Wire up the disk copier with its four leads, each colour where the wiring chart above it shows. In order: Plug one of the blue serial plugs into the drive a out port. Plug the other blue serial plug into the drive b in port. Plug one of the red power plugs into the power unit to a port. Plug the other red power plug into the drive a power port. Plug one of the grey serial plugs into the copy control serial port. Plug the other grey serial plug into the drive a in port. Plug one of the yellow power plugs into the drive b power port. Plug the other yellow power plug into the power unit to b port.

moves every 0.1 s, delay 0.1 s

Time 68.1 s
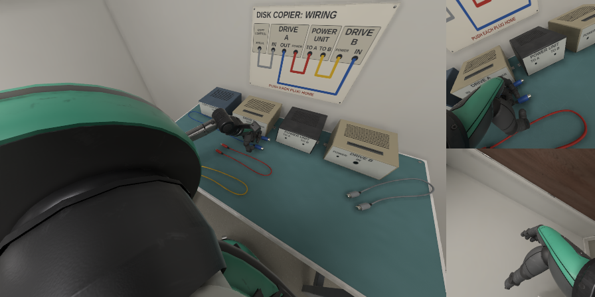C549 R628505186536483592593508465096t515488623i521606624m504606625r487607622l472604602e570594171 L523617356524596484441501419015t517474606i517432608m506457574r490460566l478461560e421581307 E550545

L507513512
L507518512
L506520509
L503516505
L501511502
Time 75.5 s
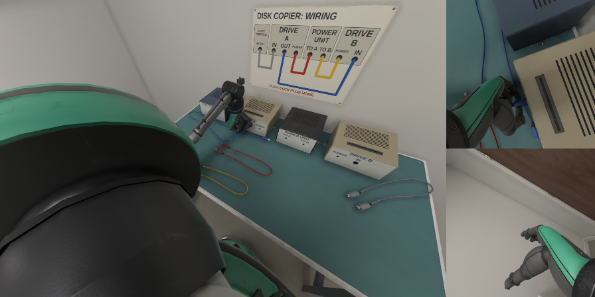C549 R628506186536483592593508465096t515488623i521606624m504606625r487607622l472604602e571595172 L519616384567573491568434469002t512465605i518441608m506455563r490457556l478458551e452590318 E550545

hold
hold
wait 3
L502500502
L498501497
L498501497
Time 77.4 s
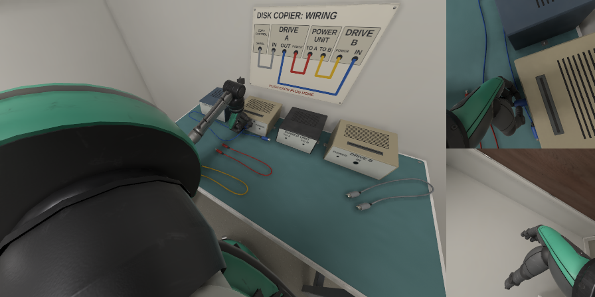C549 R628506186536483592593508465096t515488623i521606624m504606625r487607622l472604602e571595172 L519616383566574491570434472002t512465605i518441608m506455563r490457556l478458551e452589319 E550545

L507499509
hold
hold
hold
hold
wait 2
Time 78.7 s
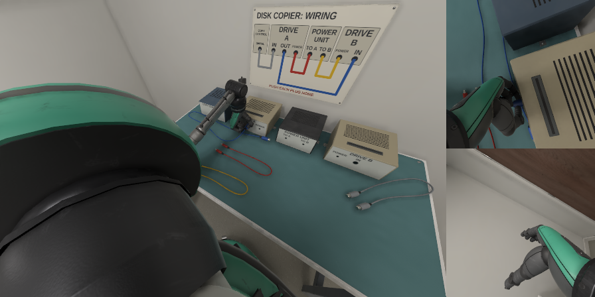C549 R628506186536483592593508465096t515488623i521606624m504606625r487607622l472604602e571595172 L520617385566575491570434473001t511464604i518440607m506455563r490457556l478458551e454589319 E550545

L508499507
hold
L507498507
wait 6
L502500502
L498501497
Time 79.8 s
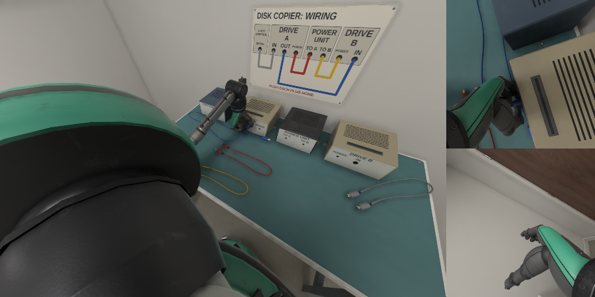C549 R628505186536483592593508465096t515488623i521606624m504606625r487607622l472604602e571595172 L521617385566574491570434473001t511464604i518440607m506455563r490457556l478458551e455589320 E550545

L499501497
hold
L500500499
hold
hold
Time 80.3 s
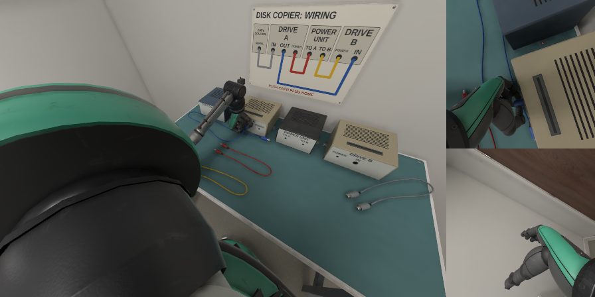C549 R628506186536483592593508465096t515488623i521606624m504606625r487607622l472604602e570594171 L519617383567574491570434472002t513465605i518441607m506455563r490457556l478458551e452590318 E550545

Lt504489495i503514493
Lt501496498i501505498
Lt500501500i500499500
Lt500501500
Lt500502500i500499499
Lt500503500i500499500
Lt500506500i499494500m500500502r500501501l500501501
Lt501512501i498488499m500501506r500501502l500500503
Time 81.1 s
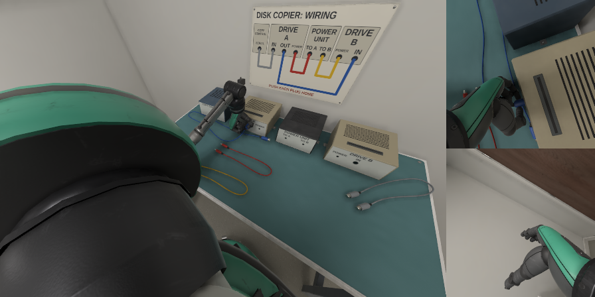C549 R628506186536483592593508465096t515488623i521606624m504606625r487607622l472604602e570594171 L519617383567574491570434472006t513468605i518438608m506455563r490457556l478458551e452590318 E550545

Lt501514502i498485499m500500506r500502506l500501504
Lt501513504i498487503m500500506r500501504l501502506
Lt501508503m500500505
Lm500501504r500502503l500500502
L499498500r500502503l500500502
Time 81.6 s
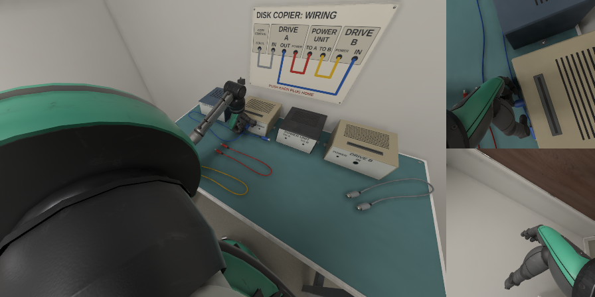C549 R628506186536483592593508465096t515488623i521606624m504606625r487607622l472604602e570594171 L519617383567574491570434472032t514485609i515420610m506456571r490459561l478460557e452590318 E550545

L494489498m500500501r500501503
L489479497501500500500m500500501
L484470500507499499500r500499501l501501501
L483468502514499498500r500499501
L489477502523500493500r500499501
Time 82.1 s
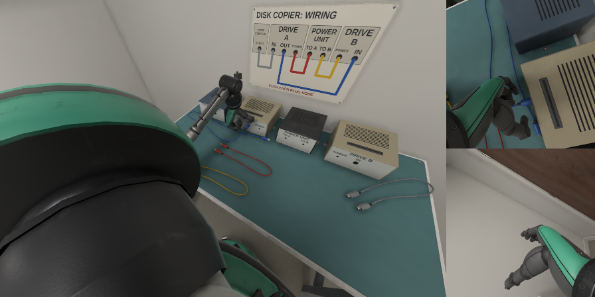C549 R628506186536483592593508465096t515488623i521606624m504606625r487607622l472604602e570594171 L515609383567574495570435470033t515487609i515419611m506457574r490461565l478461559e449589317 E550545

L497487501529502488500
L506494496532503487500e472514456
L515497491531503491500e479512458
L524500484523499503500
L531502480513492515500
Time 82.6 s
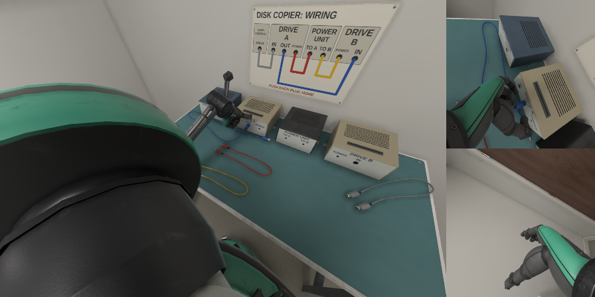C549 R628506186536483592593508465096t515488623i521606624m504606625r487607622l472604602e571594171 L515601383578557527559449437033t515487609i515419611m506457574r490460566l479461560e436595300 E550545

L531506482504486522500
L527510486498481524500
L523513489497481522500
L519515491498483519500
L514515494501488514500
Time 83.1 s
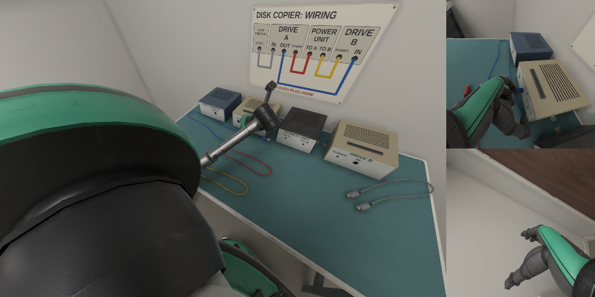C549 R628506186536483592593508465096t515488623i521606624m504606625r487607622l472604602e570594171 L529607375539578548588483455033t515487609i515419611m506457574r490460566l479461560e463597308 E550545

L509512498503493509500
L504507500
L501503500500499501500
hold
hold
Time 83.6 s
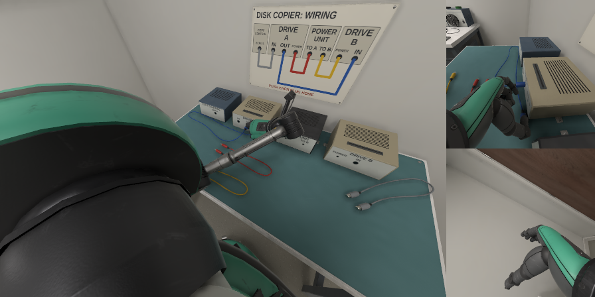C549 R628506186536483592593508465096t515488623i521606624m504606625r487607622l472604602e570594171 L532612374525581553593495464033t515487609i515419611m506457574r490460566l479461560e468597309 E550545

hold
L502504503498500501500t501498500i500502500
L504509506496500502500t501493499i501507499m500500498r500500499l500500498
L505512509493500504500t500498500i500502500m500499500r500500501l500500499
L505514509491500505500t501494499i501505499m500500498r500500499l500499499
L504515507493499503500t501491498i501509497m500500497r500500497l500500498e510496506
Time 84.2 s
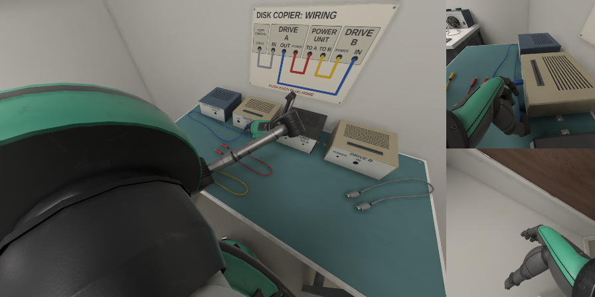C549 R628506186536483592593508465096t515488623i521606624m504606625r487607622l472604602e570594171 L533615376522585548593496464027t515482609i516424610m506456573r490460565l479461559e472596310 E550545

L502516505t501489497i502511496l501500497e504498503
L501515503499500500500t500505499i500495499m500500502r500500502l500500501
L499513501t500508499i499490500r500500502l500500502
L498511501t500509500i499490501m500500503
L500507501t500503500i499497500r500500501l500500501
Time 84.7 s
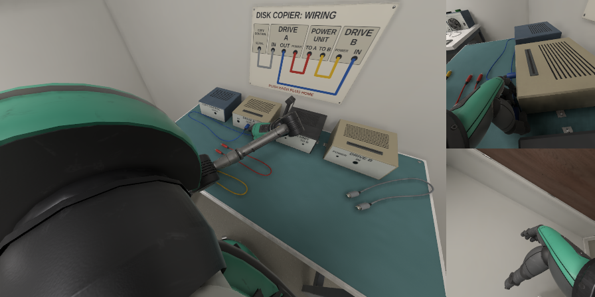C549 R628506186536483592593508465096t515488623i521606624m504606625r487607622l472604602e570594171 L535624379520588543594496465026t516482607i517425608m506457573r490460565l479461558e475595311 E550545

L500503500
Lt500499500
hold
hold
hold
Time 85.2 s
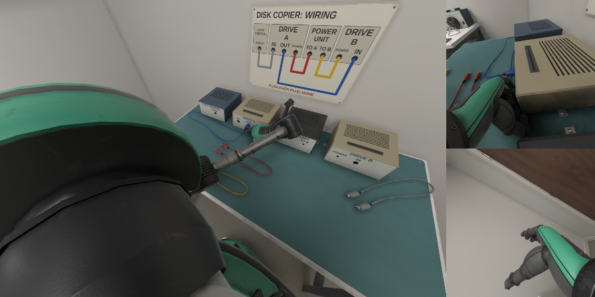C549 R628506186536483592593508465096t515488623i521606624m504606625r487607622l472604602e570594171 L535625379520588543594496465030t516484607i516422608m506457574r490460566l479461559e475595310 E550545

L498500497
L496499493
L493499489500501500500
L492499487500502500500
L491499486501504500500
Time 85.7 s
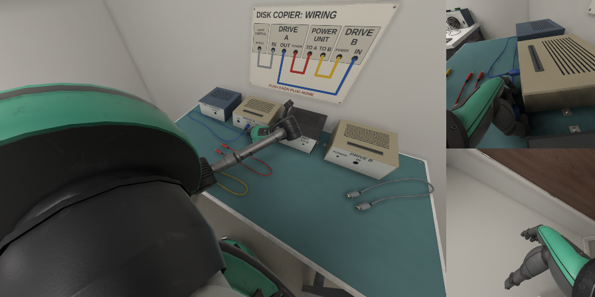C549 R628506186536483592593508465096t515488623i521606624m504606625r487607622l472604602e570594171 L533625376520588542593496465030t516484607i516422608m506457574r490460566l479461559e472596309 E550545

L491499485502505499500
L491500485501506499500
L491500486501506500500
L492500489501504500500
L494500492
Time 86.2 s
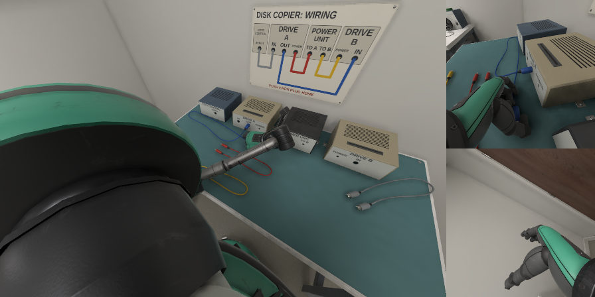C549 R628506186536483592593508465096t515488623i521606624m504606625r487607622l472604602e571594171 L528625368525587543590496456030t516484607i516422608m506457574r490460566l479461559e462599305 E550545

L497499496
L499500498500500500500
L500500500
hold
hold
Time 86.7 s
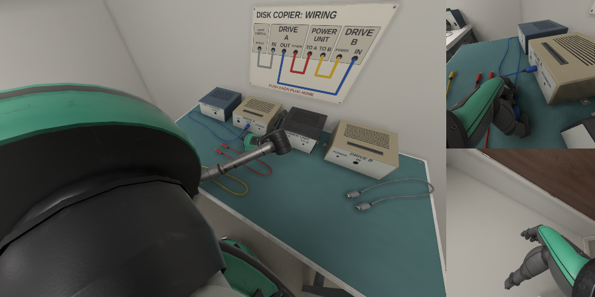C549 R628506186536483592593508465096t515488623i521606624m504606625r487607622l472604602e570594171 L527625366526587543589496454030t516484607i516422608m506457574r490460566l479461559e459599304 E550545

hold
L500491499500501500500t501495499i501505500e498497505
L500482499500503500500t501490499i501510500
L498481499500512500500t500495499i501505499m500500499r500500499
L497484498500521499500t500501500i500501500m500500501r499500500
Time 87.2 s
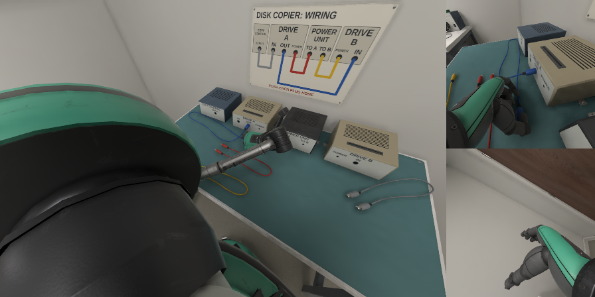C549 R628506186536483592593508465096t515488623i521606624m504606625r487607622l472604602e570594171 L527621366526587542588496453023t517480607i517427608m506457574r490460566l479461559e458598305 E550545

L496487497500527497500t500500501i500502500
L494488497501531495500t500499500m500500501e446482504
L494491496502534493500t500497500e440475503
L495493495501534493500t501496499i501504499m500500499e442469501
L496494495500534495500t501490497i502510496m500500497r500500497l501500498e450464503
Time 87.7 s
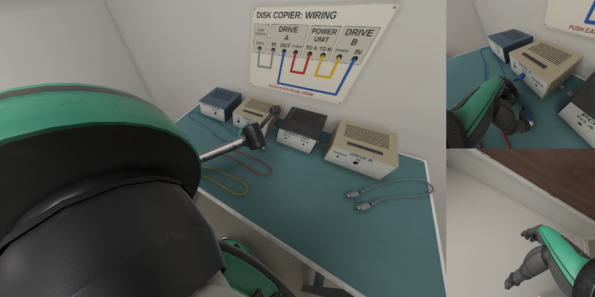C549 R628506186536483592593508465096t515488623i521606624m504606625r487607622l472604602e571594171 L525614364549584524553494415018t517477607i517431608m506457575r490460566l478461559e434590307 E550545

L496494495499534498500t500500499i500501500m500500499r501500500l501500500e458460508
L497496494500533504500t500501501i499497502m500500501e470458516
L498496494502532509500i499494502r500500502l500500501
L499497495504531513500
L499500494506530515500i500499500
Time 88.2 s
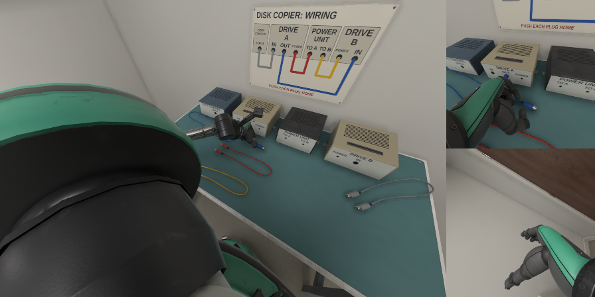C549 R628506186536483592593508465096t515488623i521606624m504606625r487607622l472604602e571594171 L524612359551586492493494400014t517474606i517433608m506457574r490460566l479461559e415570314 E550545

L500503495508528512500
L501506497507526509500
L502510500505520506500
L502511502503513503500e506482513
L501507502501507501500
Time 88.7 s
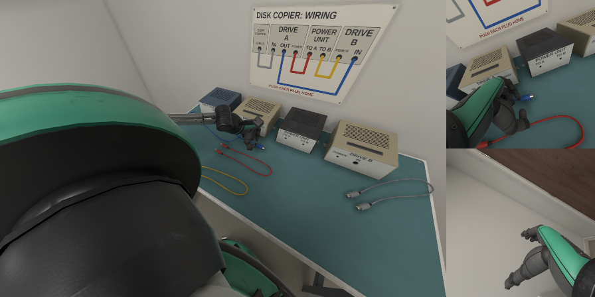C549 R628506186536483592593508465096t515488623i521606624m504606625r487607622l472604602e570595171 L524615356525595484447500415015t517474607i517432608m506457574r490460566l479461559e416553325 E550545

L500502501
hold
hold
hold
hold
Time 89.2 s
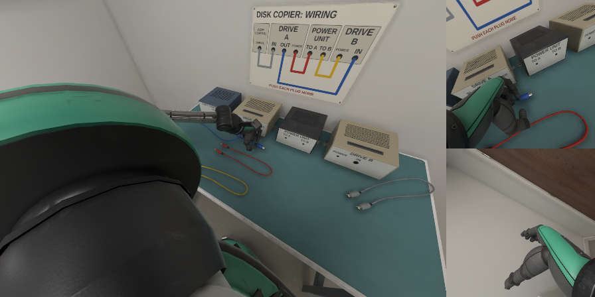C549 R628505186536483592593508465096t515488623i521606624m504606625r487607622l472604602e571594171 L524616357523596483442500419015t517474607i517432608m506457574r490460566l479461559e417549327 E550545

L504504504500502499500
L507509509500504499500
L508512512500506500500
L509514511500507499500
L508515508500505499500
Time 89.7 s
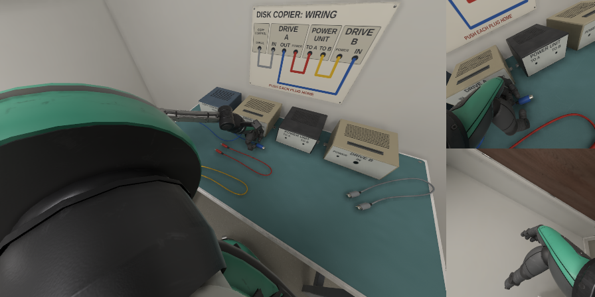C549 R628505186536483592593508465096t515488623i521606624m504606625r487607622l472604602e571594171 L527620360523596481436500423015t517474607i517432608m506457574r490460566l479461559e420550329 E550545

L505515505
L502511502
L501507501501500500500
L500504501
L499503500500500500500
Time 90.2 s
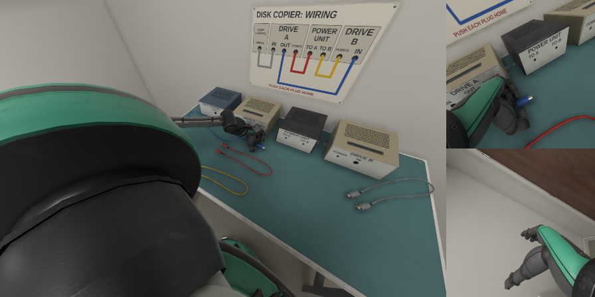C549 R628505186536483592593508465096t515488623i521606624m504606625r487607622l472604602e571594171 L529626363523596481434501425015t518474606i517432608m506457574r490460566l479461559e423559328 E550545

hold
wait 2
L500501500t499497500i500503500
L500499500t500495500i501505500
L500498500
Li500505500
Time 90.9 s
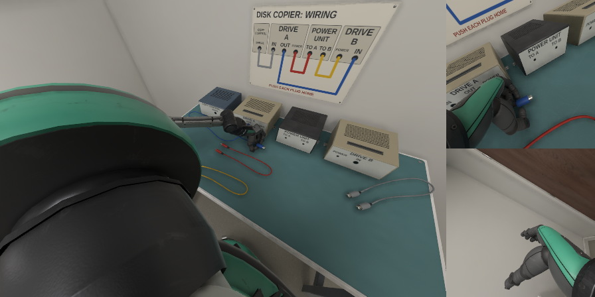C549 R628505186536483592593508465096t515488623i521606624m504606625r487607622l472604602e571594171 L529626362523595481434501425011t517472606i518434608m506457574r490460566l479461559e423559328 E550545

Li500505500
Lt500499500i500505500
Li500501500
Lt500499499i500502499m500500499r500500499
L500499500t500495497i501505497m500500497r500500497l500500498
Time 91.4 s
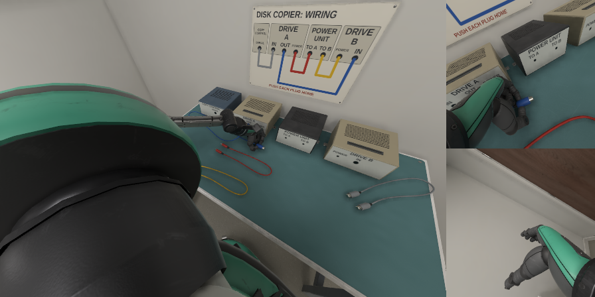C549 R628505186536483592593508465096t515488623i521606624m504606625r487607622l472604602e571594171 L529625362523595481434501425006t518469606i518440608m506457574r490460566l479461559e423558328 E550545

L500493499t501489495i502511494
L502485498t502484492i504516490m500500497r500500497l501500497
L507477493500499500500i503515491m500500497r500500497
L512472486499497501500t502483491i504517490m500500497r500500497l501499497
L516472481495491505500m500500497r500500497
